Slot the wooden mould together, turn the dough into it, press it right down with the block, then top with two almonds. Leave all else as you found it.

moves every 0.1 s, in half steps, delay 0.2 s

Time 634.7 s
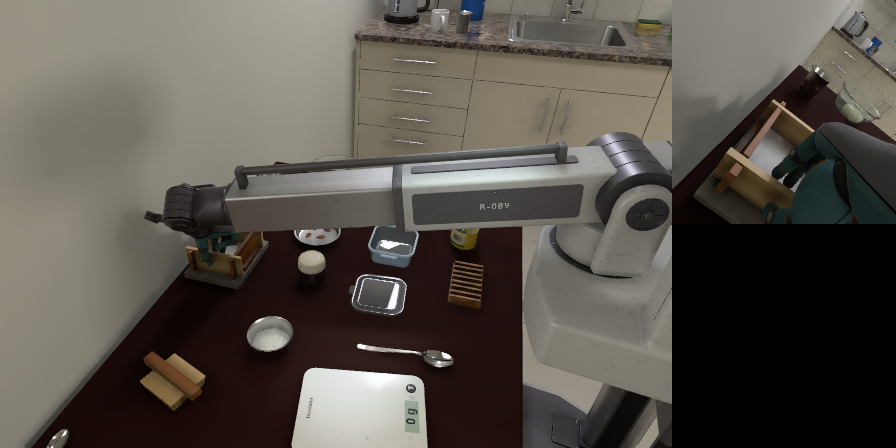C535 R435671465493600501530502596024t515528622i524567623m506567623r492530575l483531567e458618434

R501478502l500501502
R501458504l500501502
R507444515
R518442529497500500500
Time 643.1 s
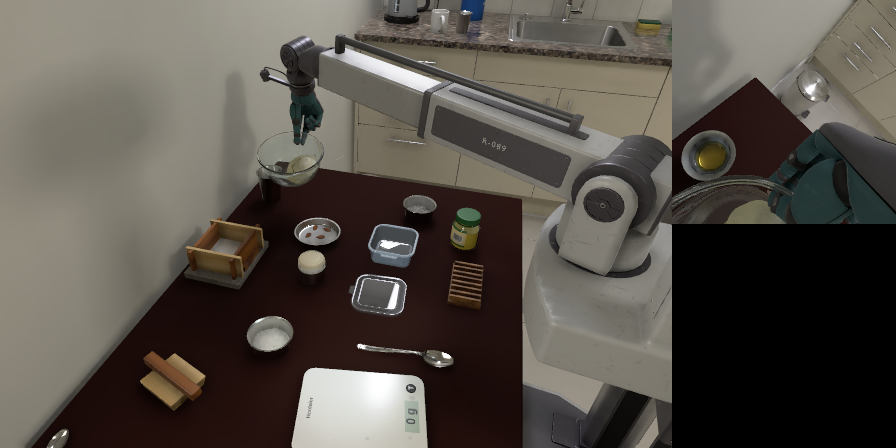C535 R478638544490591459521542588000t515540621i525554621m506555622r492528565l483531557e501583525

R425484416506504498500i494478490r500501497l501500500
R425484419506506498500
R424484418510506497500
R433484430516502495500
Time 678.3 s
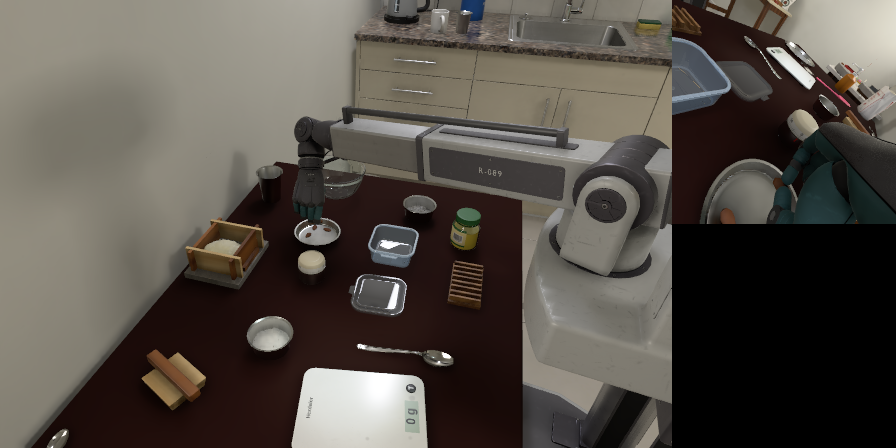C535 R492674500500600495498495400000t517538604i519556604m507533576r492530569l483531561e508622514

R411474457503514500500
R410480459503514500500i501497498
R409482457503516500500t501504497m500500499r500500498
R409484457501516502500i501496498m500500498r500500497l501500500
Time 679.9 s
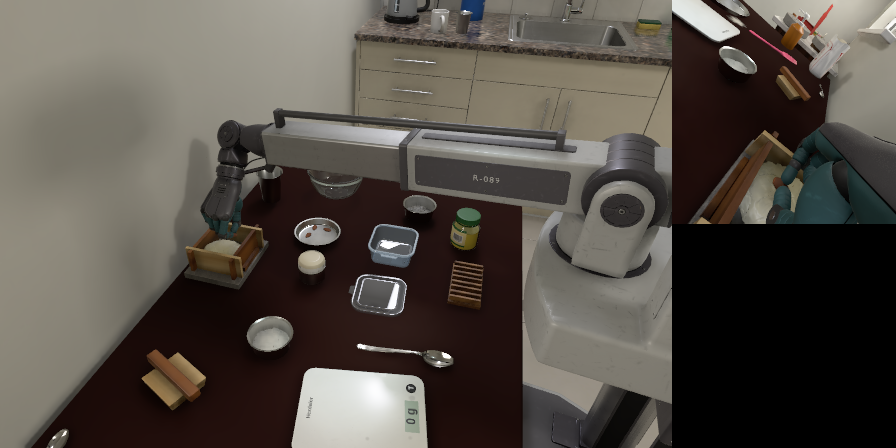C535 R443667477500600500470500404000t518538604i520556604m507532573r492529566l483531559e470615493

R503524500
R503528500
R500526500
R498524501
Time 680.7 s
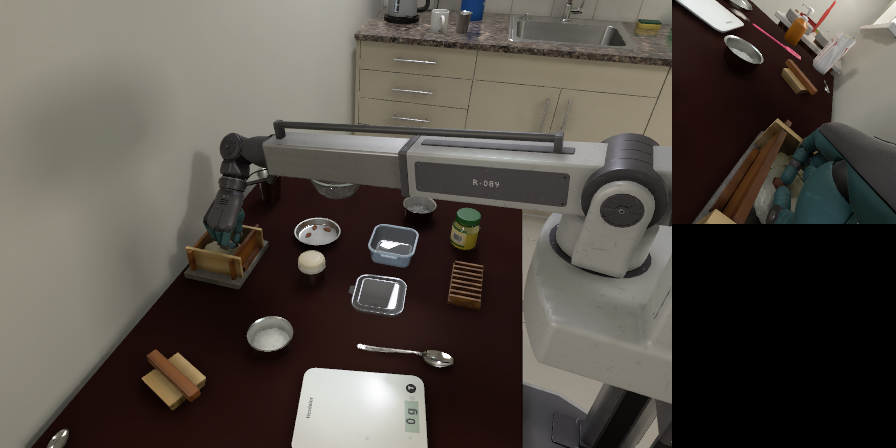C535 R443675477500600500470500404000t518538604i520556604m507532573r492529566l483531559e470621493

hold
Rt500502498i500498499r500500499
Rt500500499i500501500r500499500l501500500
Rt500499500r499500500l499500500
Rr500500499l500500501
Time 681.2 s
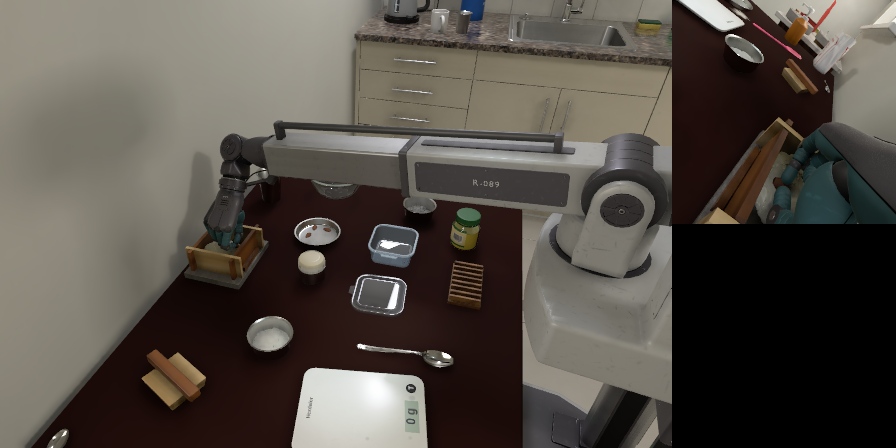C535 R443675477500600500470500404000t518538604i519556604m507532573r492529566l483531559e470622493

Rt500498500i500501500r500501500l501500500
Rt500498500l501500500
Rt500495500i499505501m500500501l500500501
Rt500496501i499506501m500501507r500500503l500500504
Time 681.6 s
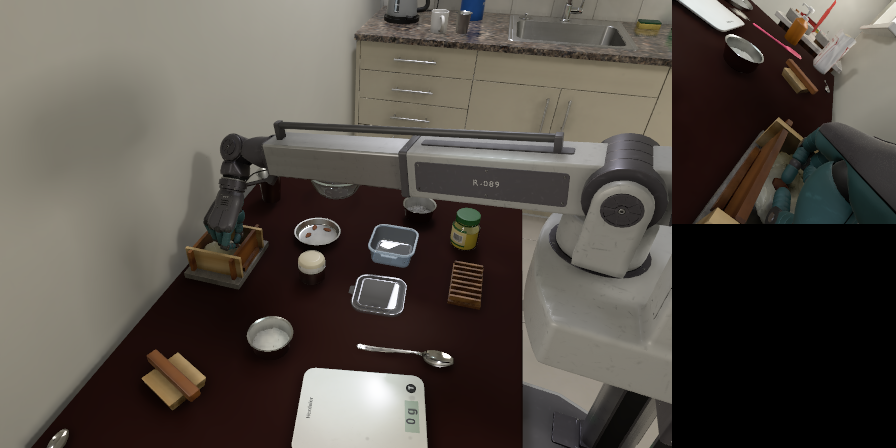C535 R443675477500600500470500404000t518536604i520558604m507532573r492529567l482531559e470622493

Rt500498500m499503509l500501508
Rm499503509r499500503
R500490500m500502506r499501503
R500470500i500499500m500501503r499501503l500502504
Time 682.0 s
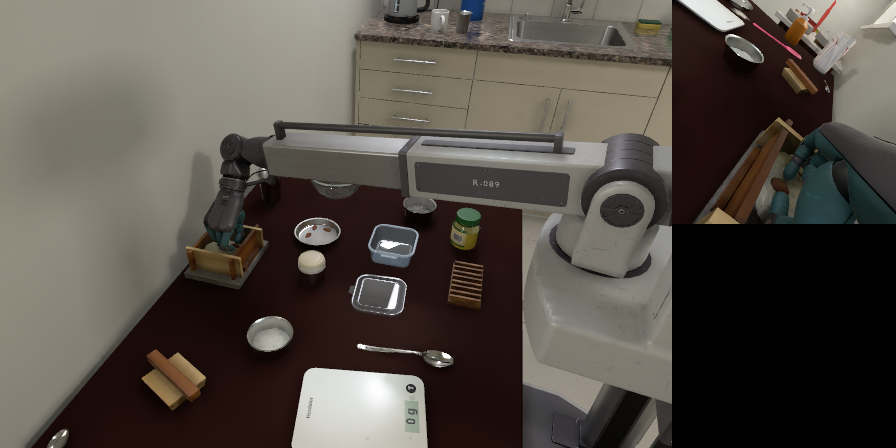C535 R443675477500600500470500404002t518532604i519563605m506534581r492530570l482531564e470622493

R504456505500506500500m500501503r500501503l501501502
R512454509500514500500r500501503l501501502
R520464513498524501500r500501503l501501502
R526480518498532501500
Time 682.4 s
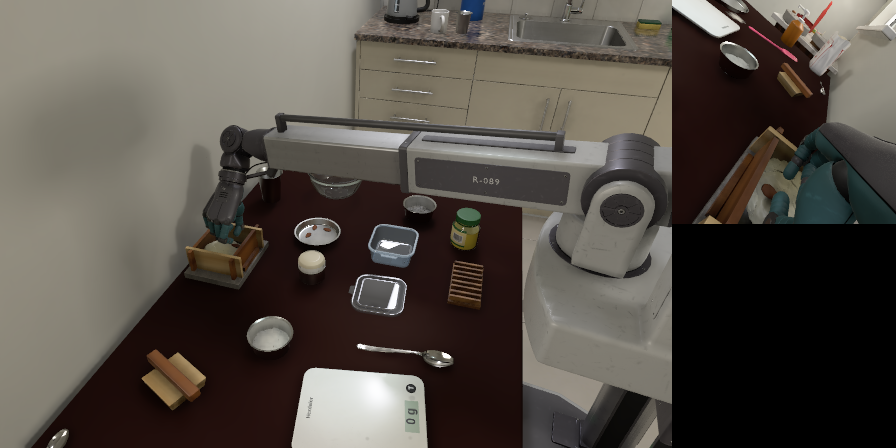C535 R444669477500600500468500405002t518532604i519563605m506536586r492531575l481532568e471617493

R527496519500536503500
R529502518500538503500r500500501l500500501
R530506520498538501500
R530508520498538501500
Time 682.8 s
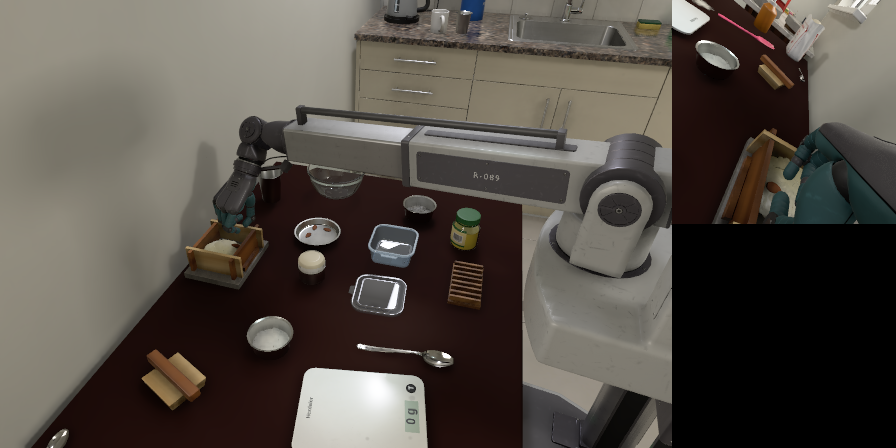C535 R449665480498600500447499415002t518532604i519563605m506536587r492532577l482533570e481613494

R530510520500538503500l501500501
R530508520501538502500
R529508518501536502500
R529510518500538503500
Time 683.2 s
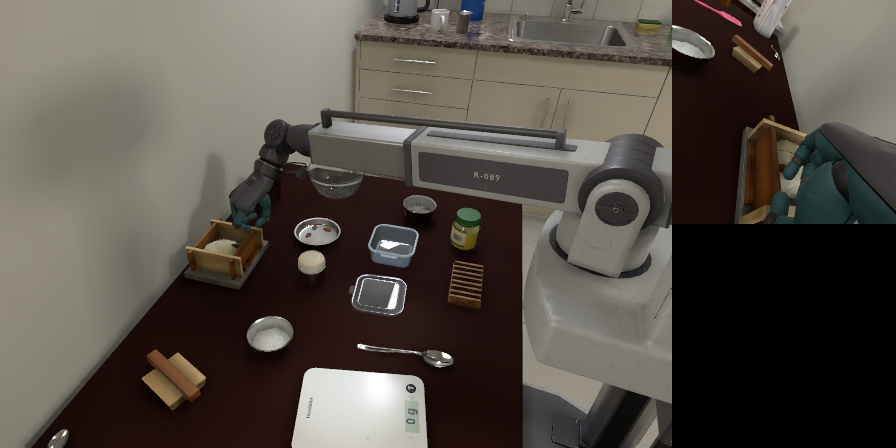C535 R455667484497600499428497431002t518532604i519563605m506536587r492532578l481532570e495615493

R530510520500538503500
R530508520500538503500
R529508518501536502500
R529510518500538500500
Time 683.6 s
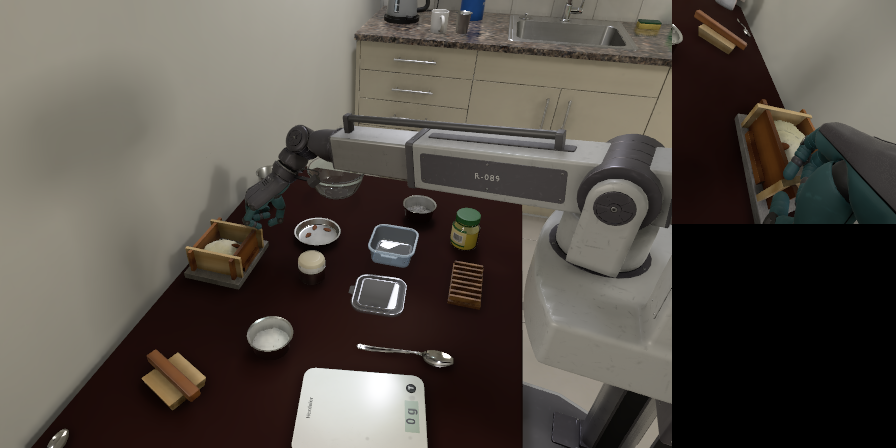C535 R462669488495600500410495456002t518532604i519563605m506536587r492532578l482532571e507616490

R529510518498538501500
R529508518500538503500
R530508520501538502500
R530510520501538502500
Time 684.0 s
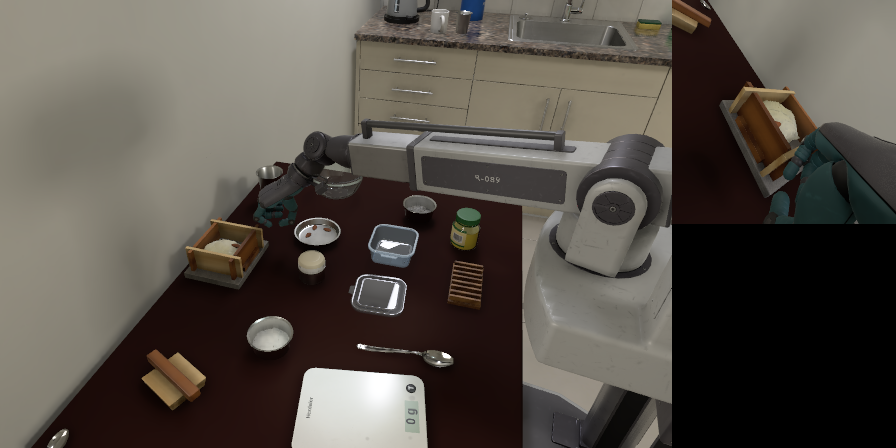C535 R468671492494600501402494483002t518532604i519563605m506536587r492532578l482532571e517618486

R529510518500536503500
R529510518500536503500
R529510518500538500500
R529508518500538500500
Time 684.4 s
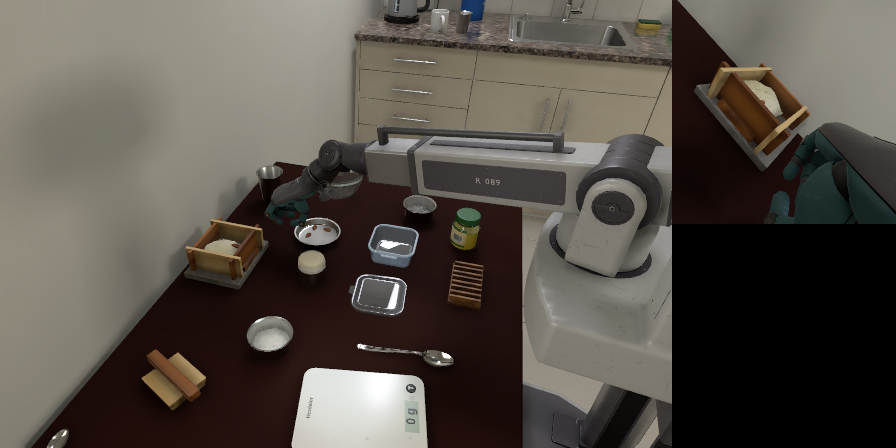C535 R473672495492600502401492507002t518532604i519563605m506536587r492532578l482532571e525620482

R529508518501538502500
R530510520501538502500
R527510519500538500500
R527510519498538501500
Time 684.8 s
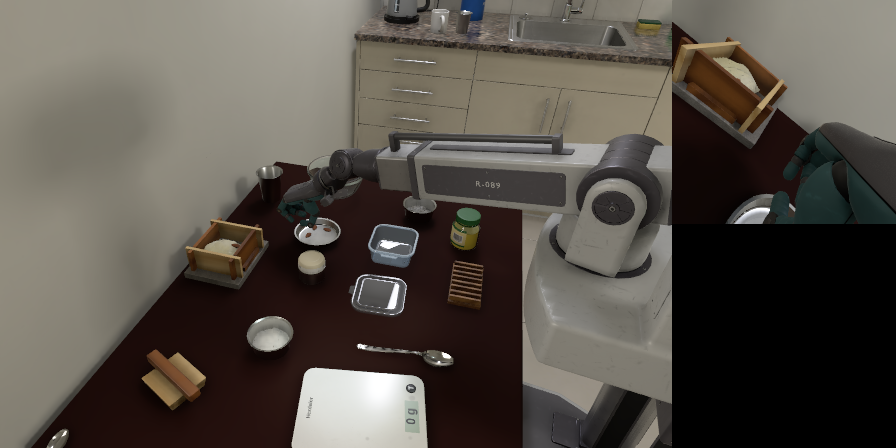C535 R481674500491600505408490537002t518532604i519563605m506536587r492532578l482532571e531621477

R525508516500532500500
R520506513501526502500
R512504509500516500500
hold
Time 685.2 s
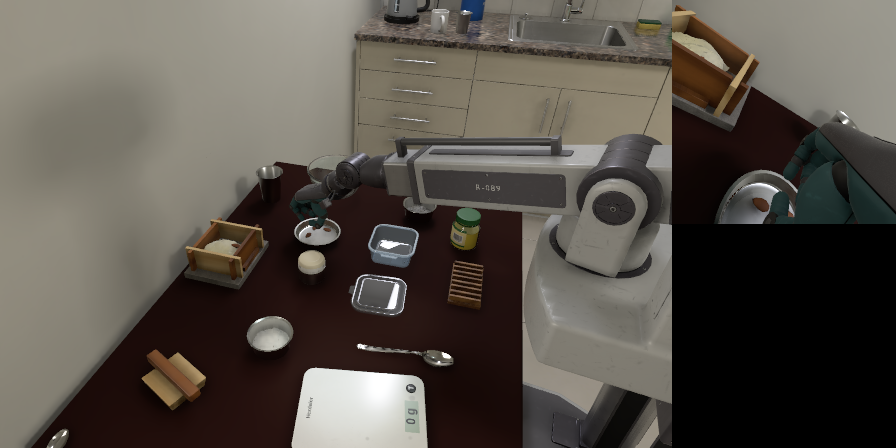C535 R486676503492599506420490559002t518532604i519563605m506536587r492532578l482532571e535623474

hold
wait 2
R498502501
R498504501
hold
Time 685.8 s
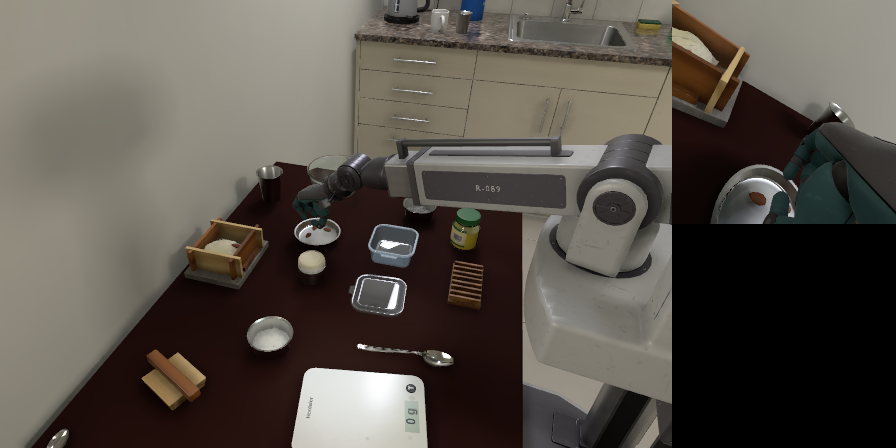C535 R487676504492599506423490562002t518532604i519563605m506536587r492532578l482532571e535623473

hold
hold
R498516497500498500500t499498500i499503500
R498532494500494500500
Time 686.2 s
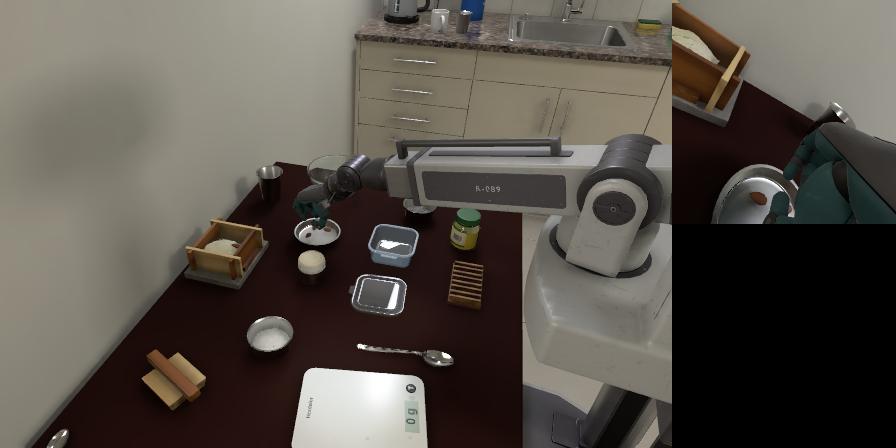C535 R487677504492599506422490562002t518532604i519563605m506536587r492532578l482532571e535623473

R496540495
R499538498
R500532500
R500522500
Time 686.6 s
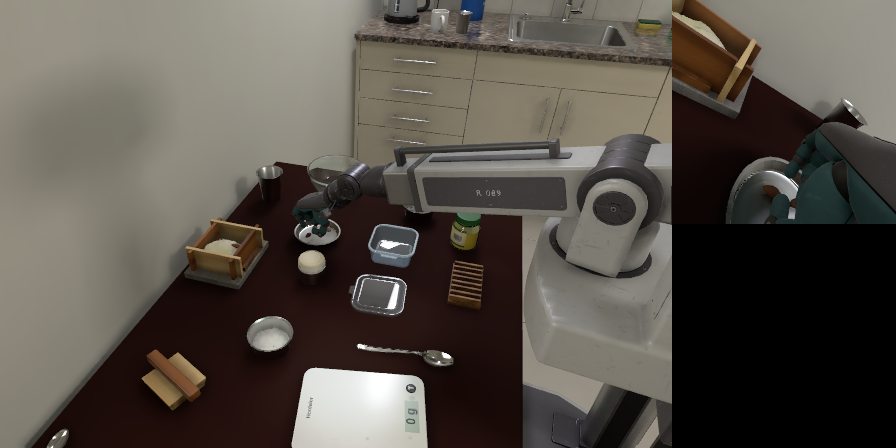C535 R487683503492599506421490560006t517530604i518566605m506536587r492532578l482532571e535628473

R498512501
hold
Rt501499501
R498504501
Rt501501501i500498500
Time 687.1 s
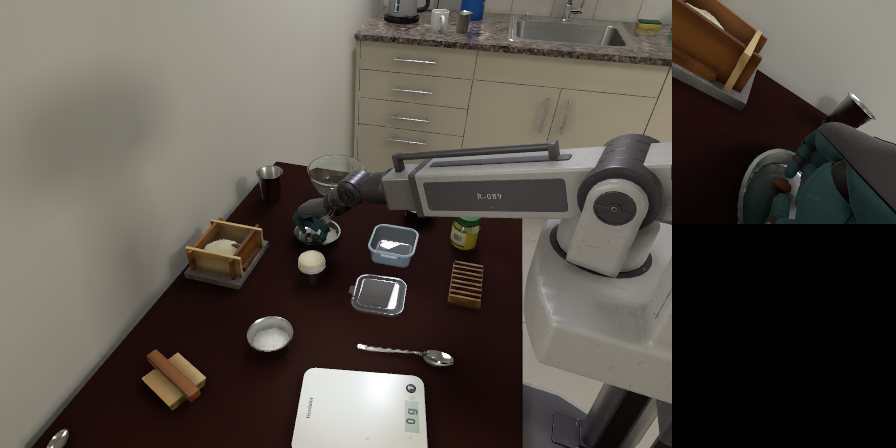C535 R487687503492599506421490560006t517530603i518566605m506536587r492532578l482532571e535632473

Rt501504501i501495499
hold
Ri501495499
Rt500503500i500495499
Ri500496499
Rt500503500i501496499
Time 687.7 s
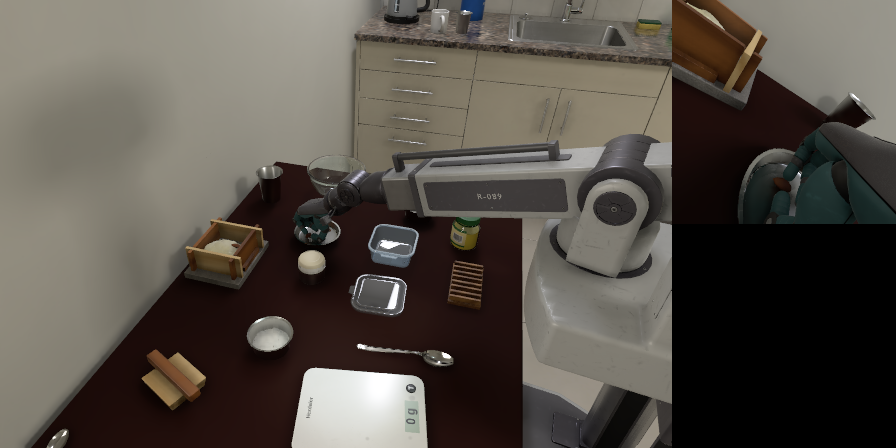C535 R487687503492599506421490560000t517533604i519561604m506536587r492532578l482532571e535631473

Rt500503501i501496499
Rt501500500i500499499
Rt501502499i500497498m500499497r500499496l501500497
Rm500498496l501499496
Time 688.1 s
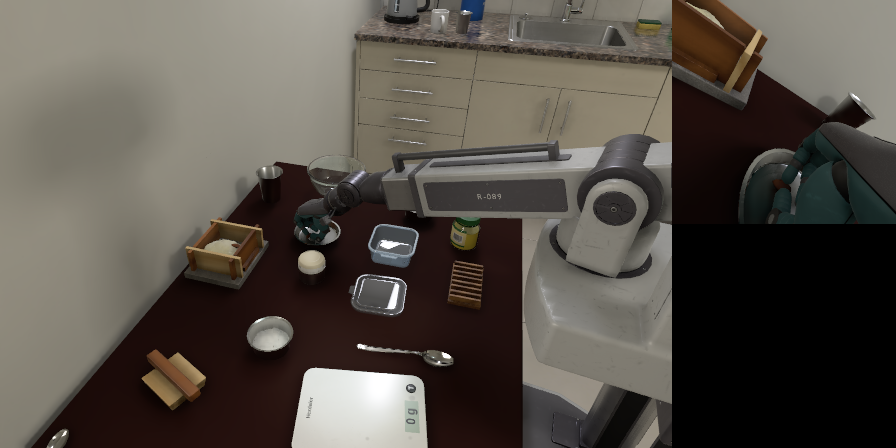C535 R487687503492599506421490560000t517536603i520557603m506536587r492532578l482532571e535632473

R498496501t500503499i501496498m500498496r500499496l502499496
R498486501m500498496r500499496l502499496
R498474501m500498496r500499496l501499496
R498466501m500499496r500499496l501499496
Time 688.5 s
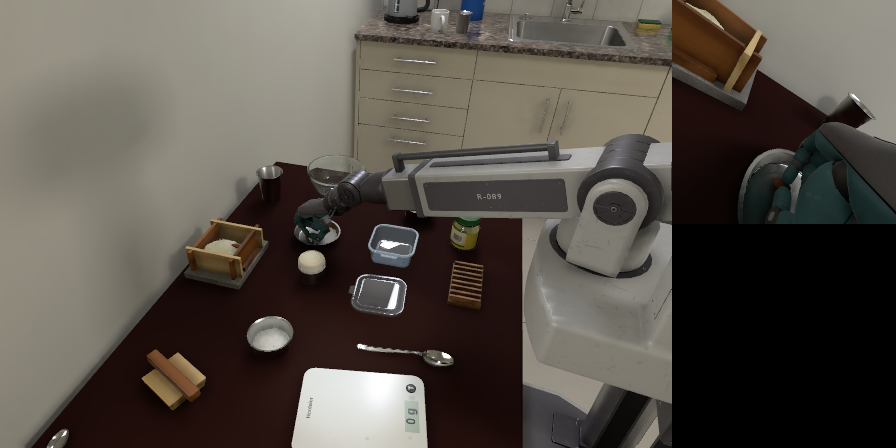C535 R487687503492599506421490560000t518537603i519556603m506535583r492531575l482531567e535631473

R498460501m500499496r500499496l501500497
R498460501m500499496r500499496l501500498
R501476502
Rm500500497r500500496l500501498
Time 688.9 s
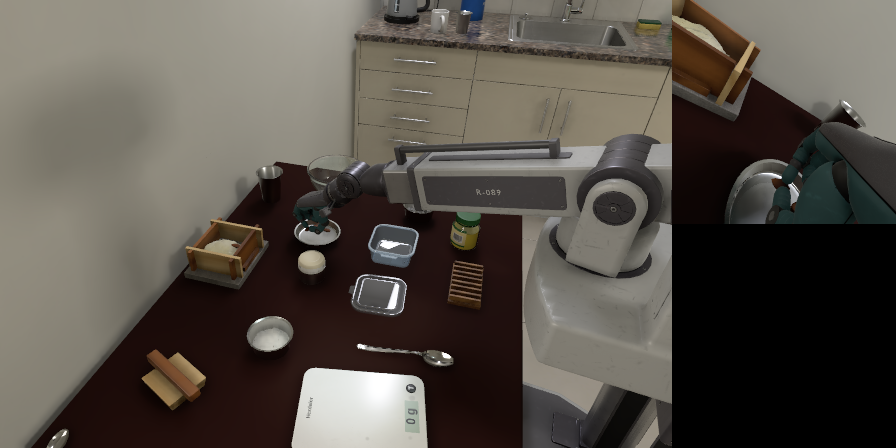C535 R487680503492599506421490560000t518537604i520556603m506533578r492530571l483530562e535626472

R498500501
hold
Ri500497499m500500498r500500497
hold
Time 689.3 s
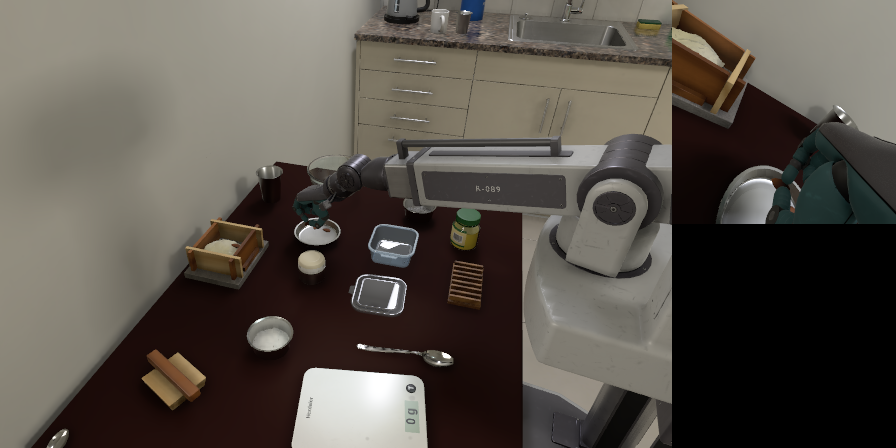C535 R487677503492599506421490560000t518537604i520556603m507532574r492529567l483531559e535623472

R494494499500502500500
R485478494500504500500
R464468483499508498500
R438464469498514497500
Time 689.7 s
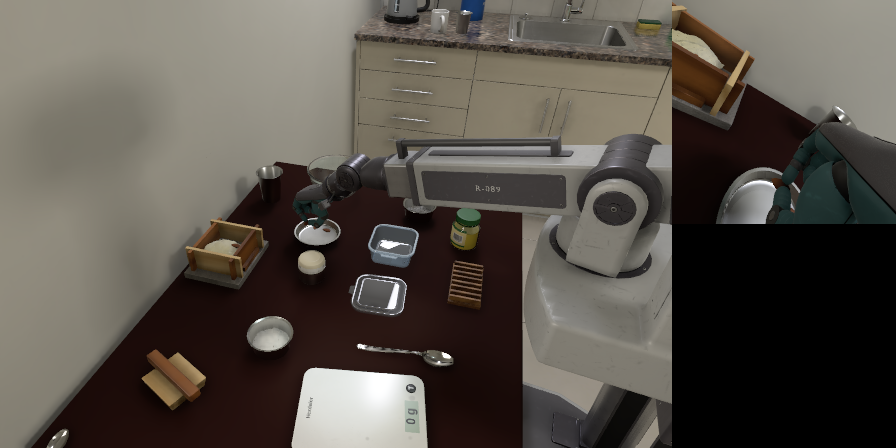C535 R486675502492599506421490561000t518537604i519556604m507532573r492529566l483531558e535623472

R421468460496520495500
R414474458496522495500
R411480457495522496500
R410484456496522498500
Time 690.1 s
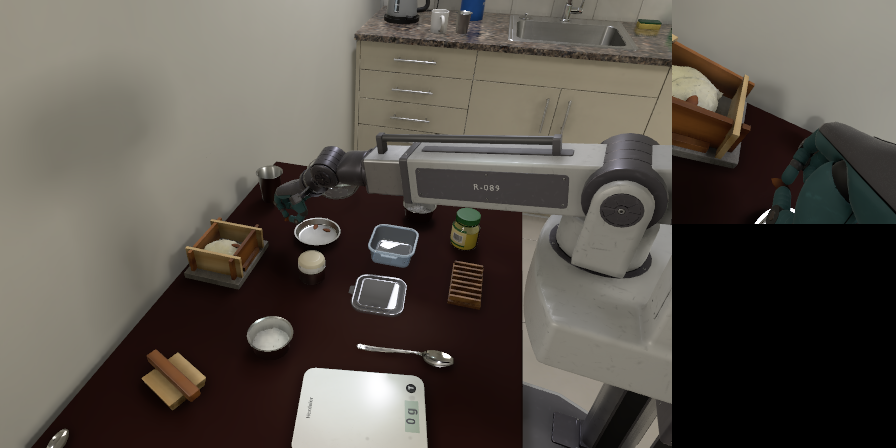C535 R473668495495600505429493570000t518537604i519556604m507532573r492529566l483531558e523617466

R413486456496522498500
R415488455495522496500
R417494458495520496500
R421498460498520497500
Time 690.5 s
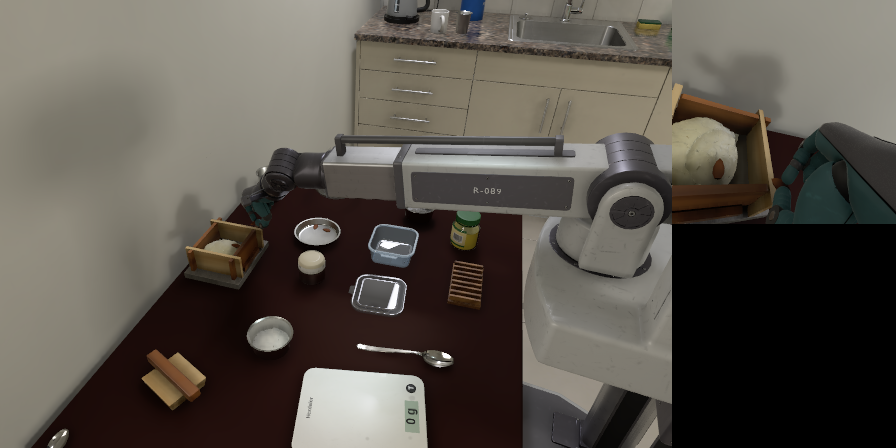C535 R457665487497600503439496579000t518537604i519556604m507532573r492529566l483531558e502613458

R436506469498516497500
R457518480499510498500
R480522490497504500500
R493512498498502501500
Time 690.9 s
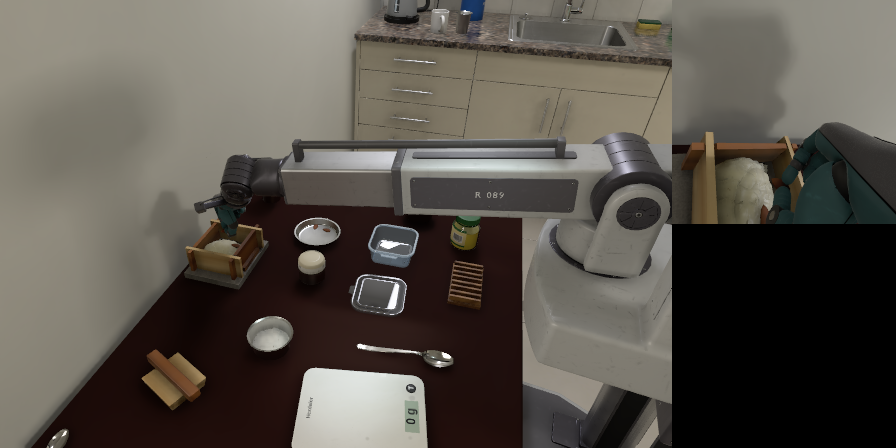C535 R440665478500600501452499588000t518537604i519556604m507532573r492529566l483531558e482612450

hold
R501500502500500500500
Rt499502497
R500506503
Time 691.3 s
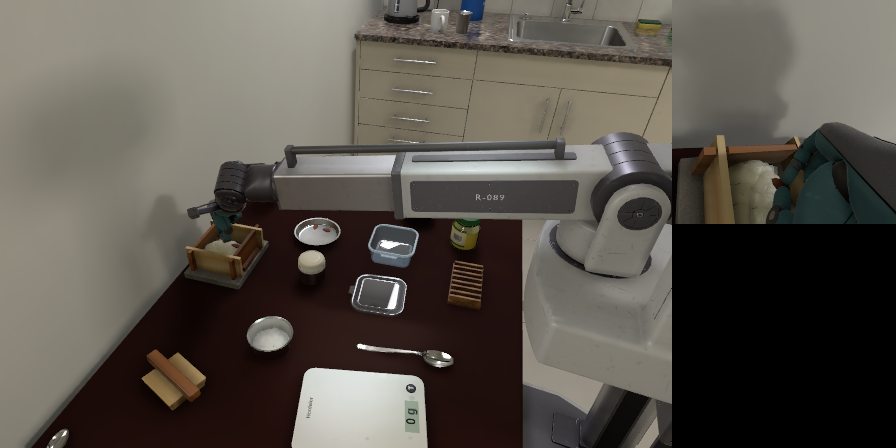C535 R438667477500600500453500588000t518537604i519556604m507532573r492529566l483531558e479615449

R500516503
R500522503
R501526502
R501524502
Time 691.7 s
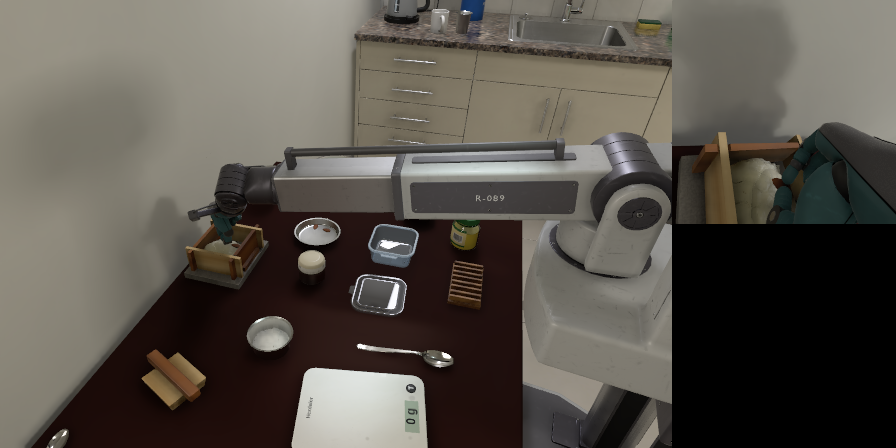C535 R438670477500600500453500588000t517538603i519557604m507532573r492529566l483531558e479616449

R501522502
R500516503
hold
hold
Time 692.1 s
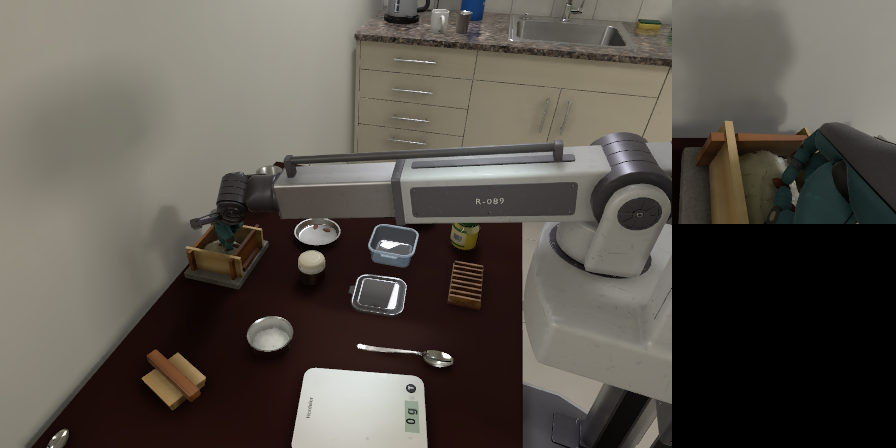C535 R438674477500600500453500588000t517538603i519557604m507532573r492529566l483531558e479620449

hold
hold
Rt500502499
Rt500501500i500499500r500500499
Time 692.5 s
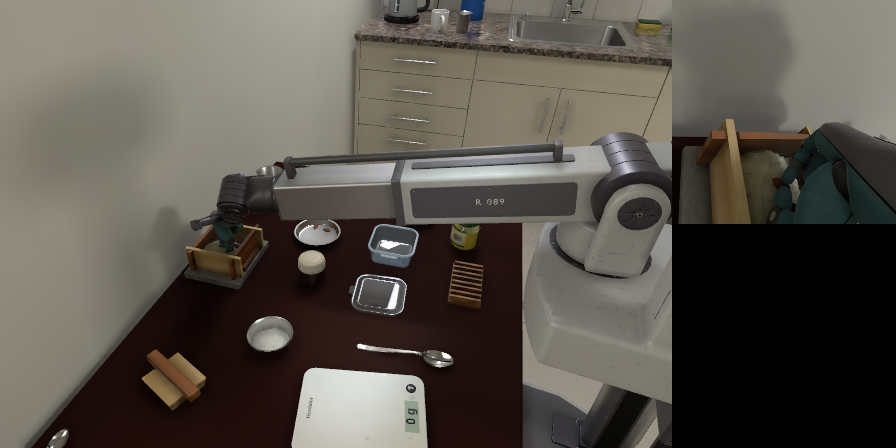C535 R438675477500600500453500588000t517538603i519557604m507532573r492529566l483531558e479621449

Rt500499500i500501500r500500499
Rr499500500
Rt500499500i500501500r499500500
Rt500498500i500502500r500500499
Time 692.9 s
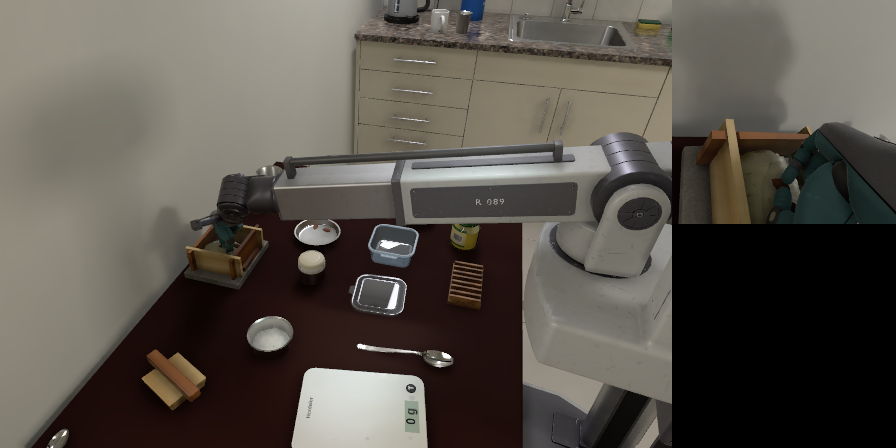C535 R438675477500600500453500588000t517537604i519557604m507532573r492529566l483531558e479621449

Rt500496500i499504501r500500499
Rt500493500i499508501m500501503r500500503l500500503
Rt500491501i498509501m500502507r500500505l500500504
Rt499490502i498510501m500501506r500499506l500501508
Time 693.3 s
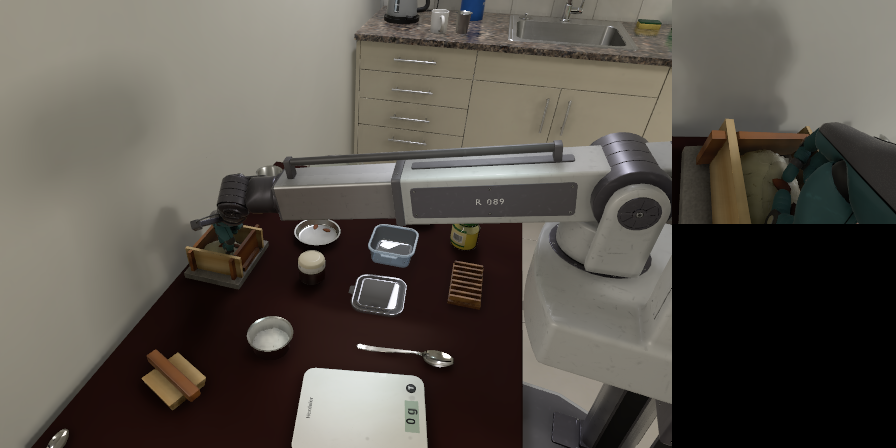C535 R438675477500600500453500588000t517534603i519560604m507532573r492529566l483531558e479621449

Rt499490502i499511500m500501503r500500505l500501505
Ri499508500m500501503r499501503l499501504
Rt500495501m500502507r499501503l500501502
Rm500502507l500501502
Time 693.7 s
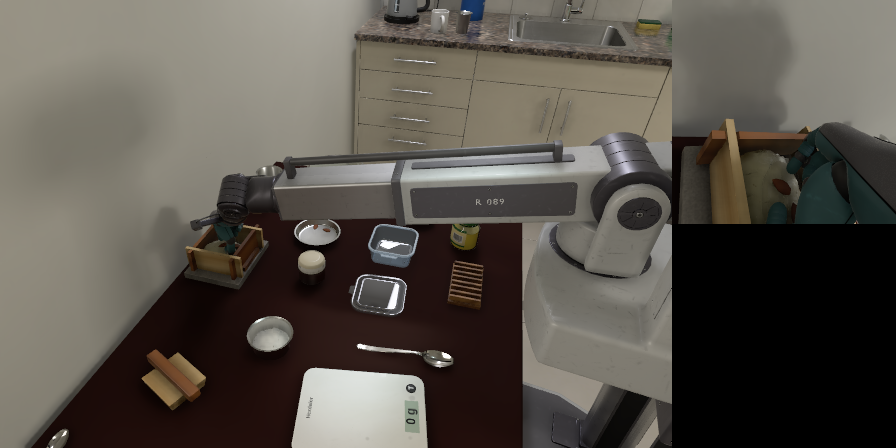C535 R438675477500600500453500588017t516522605i517574605m507534579r492529573l482532565e479621449

Rt500498500r500501503l500500502
R500498500
R500494500r500501502l500500503
R501480502
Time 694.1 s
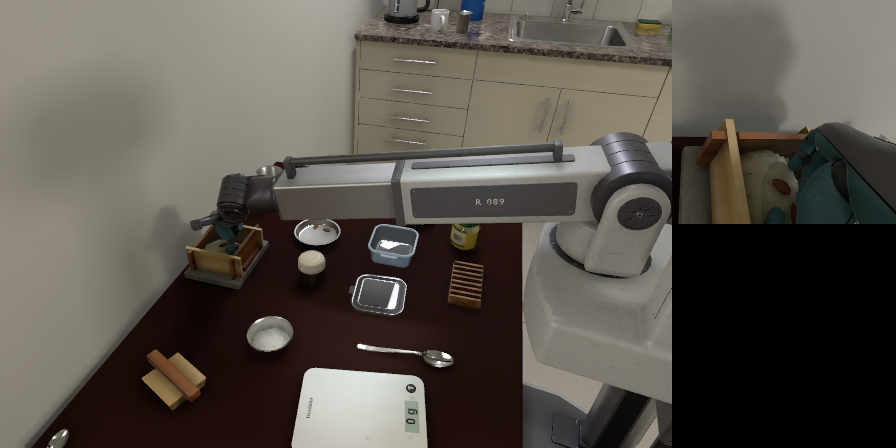C535 R438675477500600500453500588022t517519606i517576605m507536586r491530577l482532568e479621449

R500464503t500501499
R500450503
R500444503t500501500
R503442500
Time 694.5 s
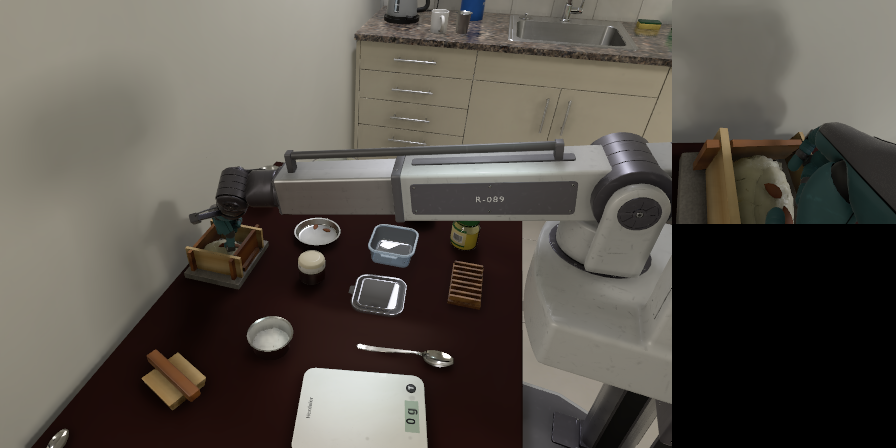C535 R438669477500600500453500588022t517519606i517576605m507536586r491531578l482532570e479617449

R509442498
R519440495
R529442492
R541444488
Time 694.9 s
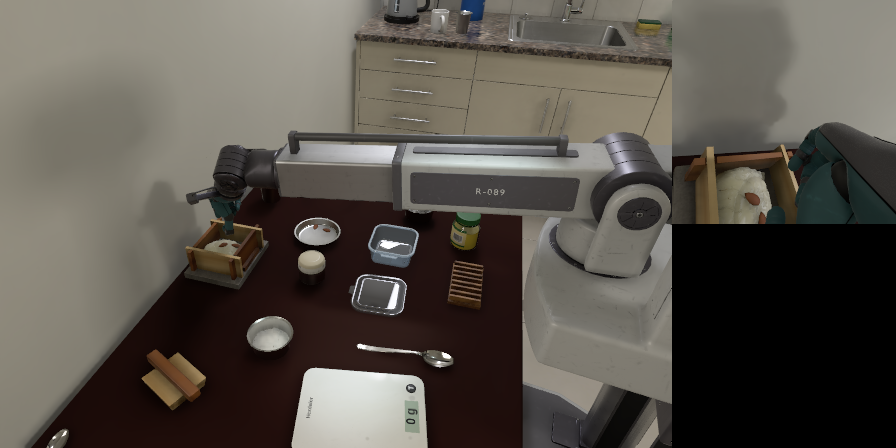C535 R440657477500600500453500588021t517520606i517576605m507536586r491531578l482532570e480607449

R549448485
R547456486
R537468489
R522482496
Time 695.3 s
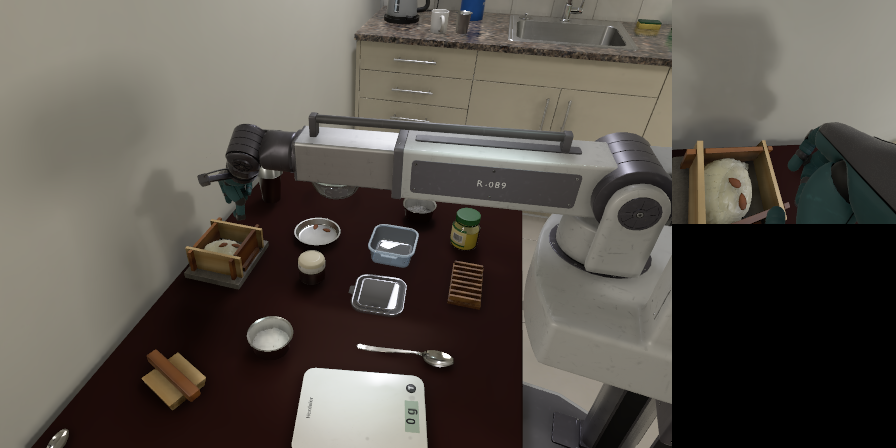C535 R449646474500600500453500588021t517520606i517576605m507536586r491531578l482532570e488597446

hold
hold
hold
hold
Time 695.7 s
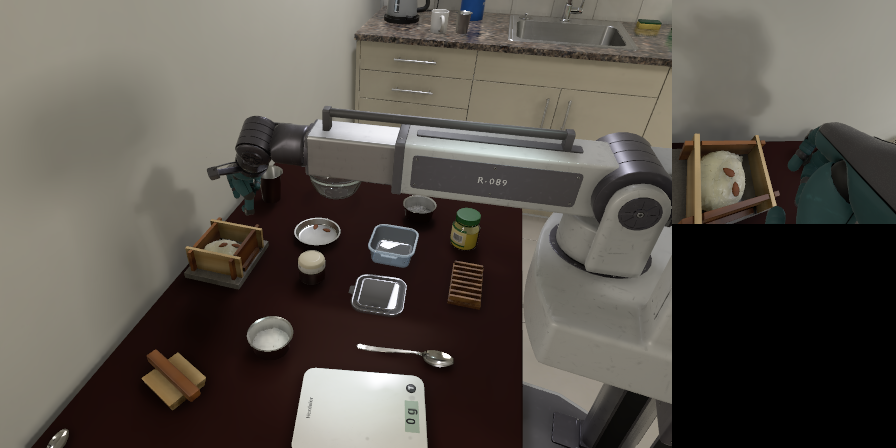C535 R453642473500600500453500588021t517520606i517576605m507536586r491531578l482532570e494593444

hold
hold
hold
hold
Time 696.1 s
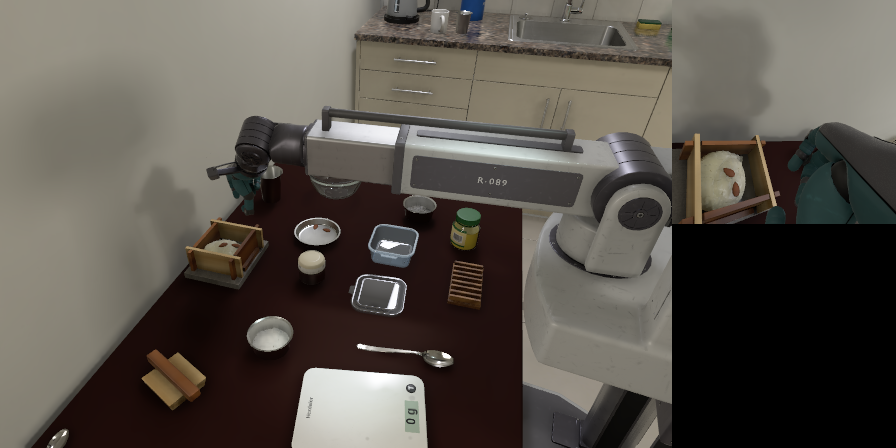C535 R453642473500600500453500588021t517520606i517576605m507536586r491531578l482532570e493593444

hold
hold
hold
hold
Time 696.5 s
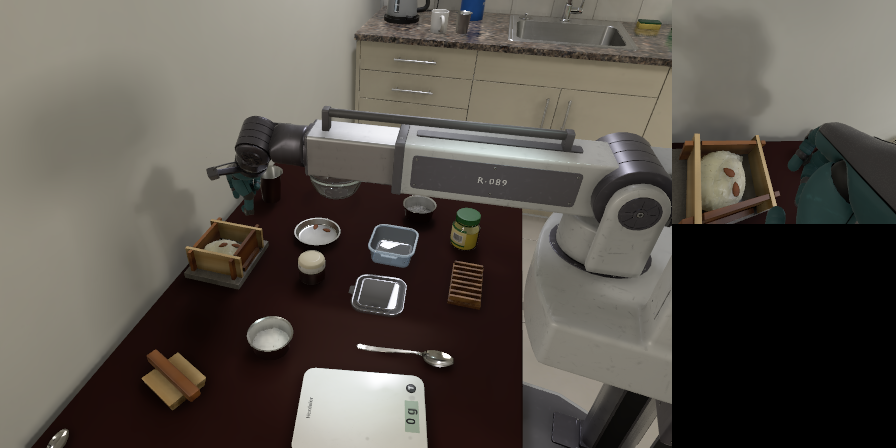C535 R453642473500600500453500588021t517520606i517576605m507536586r491531578l482532570e493593444

done
